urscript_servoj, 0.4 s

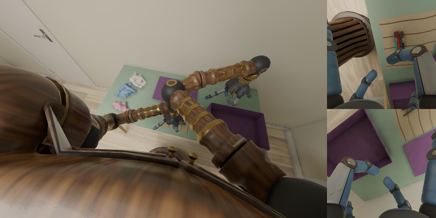R joints -51 70 90 114 -72 -97 -80, 609 -282 1145, 0 0 -100, 95 32 0, 21, tips 0 -21 163, 144 0 159, 0 20 163, -146 0 158. L joints 59 30 -112 128 30 -112 -74, 383 37 987, 0 0 -100, 80 60 0, 40, tips 0 30 162, 143 0 160, 0 -29 163, -146 0 158. Torso joints 561. Base. Head 17 63. Camera 92 16 1785, 43 13 -89, 29 -96 0
servoj([-0.8952, 1.2266, 1.5752, 1.9831, -1.2541, -1.7005, -1.3936]) # right
rq_move(227) # right
set_thumb([0.000, -0.021, 0.163]) # right
set_index([0.144, 0.000, 0.159]) # right
set_middle([0.000, 0.020, 0.163]) # right
set_ring([-0.146, 0.000, 0.158]) # right
servoj([1.0274, 0.5255, -1.9610, 2.2367, 0.5254, -1.9604, -1.2872]) # left
rq_move(203) # left
set_thumb([0.000, 0.030, 0.162]) # left
set_index([0.143, 0.000, 0.160]) # left
set_middle([0.000, -0.029, 0.163]) # left
set_ring([-0.146, 0.000, 0.158]) # left
set_torso([0.561])
set_base([0.000, 0.000, 0.0000])
set_head([0.2976, 1.1006])

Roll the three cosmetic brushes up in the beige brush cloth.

servoj([-0.8964, 1.2267, 1.5744, 1.9804, -1.2549, -1.6995, -1.3896]) # right
set_index([0.147, 0.000, 0.157]) # right
set_middle([0.000, 0.021, 0.163]) # right
servoj([1.0296, 0.5268, -1.9593, 2.2352, 0.5283, -1.9589, -1.2896]) # left
set_index([0.147, 0.000, 0.156]) # left
set_middle([0.000, -0.029, 0.162]) # left
set_base([-0.009, -0.024, 0.0567])
